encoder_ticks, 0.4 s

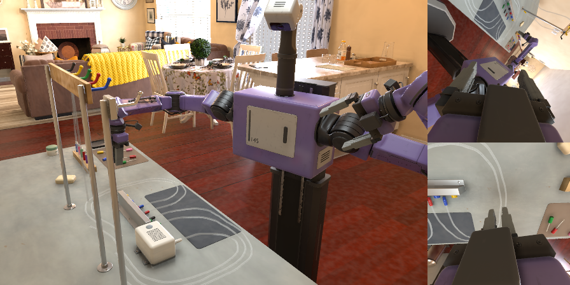R joints 142 97 43 107 -59 -117 54, 417 -507 127, 4 -6 -100, -5 -100 6, 17. L joints 151 104 73 120 111 121 -156, 290 295 404, 1 -84 -54, 31 -51 80, 94. Torso joints 690. Base. Camera 1107 625 674, -70 -63 -35, -67 74 0
3667,3157,2538,3270,1376,721,2662,17,3762,3236,2882,3411,3316,3424,273,94,690,0,0,2048

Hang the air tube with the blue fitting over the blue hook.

3633,3142,2478,3208,1352,833,2654,17,3762,3236,2882,3411,3315,3425,272,94,690,0,0,2048
